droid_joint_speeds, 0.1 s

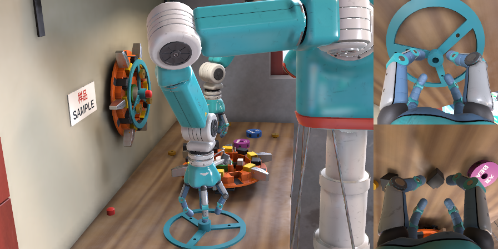R joints 77 63 -116 97 88 -43 -108, 417 -361 64, 0 0 -100, -92 38 0, 50, tips 0 -32 123, 31 0 123, 0 32 123, -32 0 123. L joints 87 39 -126 112 -112 40 -65, 336 198 50, -1 -1 -100, -96 -29 1, 50, tips 0 32 123, 32 0 124, 0 -31 123, -31 0 123. Torso joints 580. Base. Camera 98 1233 592, 24 -93 -29, -97 -24 -5

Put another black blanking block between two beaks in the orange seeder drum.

[-0.16, -0.22, -0.11, -0.29, 0.02, 0.22, 0.00, 0.67, 0.000, 0.025, 0.000, -0.026, 0.000, 0.000, 0.000, -0.026, 0.000, 0.026, 0.000, 0.000, -0.05, -0.03, -0.01, -0.05, -0.04, -0.02, 0.01, 0.60, 0.000, 0.000, 0.000, 0.000, 0.000, 0.000, 0.000, 0.000, 0.000, 0.000, 0.000, 0.000, 0.022, 0.000, 0.000, 0.00]
